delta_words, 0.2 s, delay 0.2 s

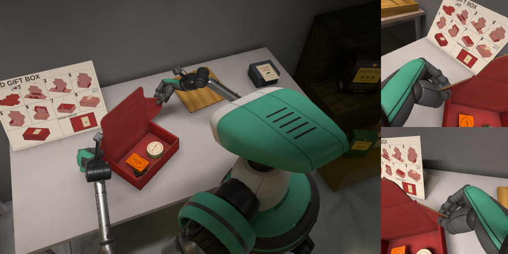R -123 979 911, -59 70 -41, -48 11 87, 0, tips 15 39 124, 21 53 124, 4 53 126, -13 53 122, -27 50 110. L -316 975 654, 24 69 68, 97 -12 -22, 0, tips 15 -40 123, 21 -53 125, 4 -54 126, -13 -56 121, -28 -50 109. Base. Camera 1174, 1 78 62, 100 -1 0

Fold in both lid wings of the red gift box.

R right 7 down 4 near 35 tipaway 3 cw 17 tipright 1t501511496i500495499m500496498r501496498l500501500 L right 35 down 6 away 4 tipnear 2 ccw 17 tipleft 3t502491497i499507497m500505498r500501500l500499500
